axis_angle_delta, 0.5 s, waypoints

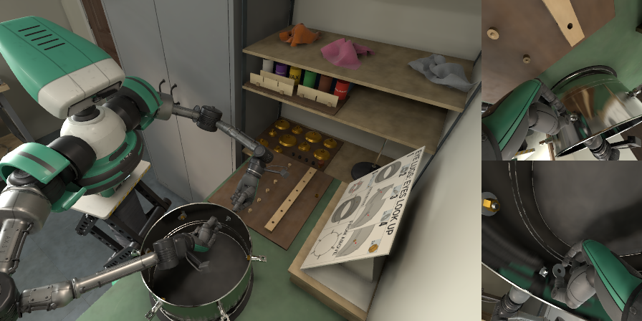R 439 -56 113, 21 98 0, 1 -1 -100, 11, tips 18 28 107, 18 64 108, 6 44 68, -10 42 60, -22 40 54. L 477 11 111, -28 -96 3, 2 2 100, 0, tips 16 -35 124, 17 -50 125, 7 -45 63, -10 -43 56, -22 -42 51. Base. Camera 659 -493 833, -23 70 -68, 95 31 0

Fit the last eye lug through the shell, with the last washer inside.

right position: 1.3 0.6 0.4; rotation: 0.00 0.01 -1.00 2.3; gripper: 0.8; thumb: 0.0 0.1 -0.1; index: 0.1 -0.4 -0.2; middle: 0.0 0.0 0.0; ring: 0.0 0.0 0.0; little: 0.0 0.0 0.0
left position: 0.0 -0.1 0.0; rotation: 0.21 -0.43 0.88 0.7; thumb: 0.3 -1.7 -0.6; index: 0.1 0.7 -0.3; middle: 0.0 0.0 0.0; ring: 0.0 0.1 0.0; little: 0.1 0.1 0.1
base: 0.0 0.0 -0.1
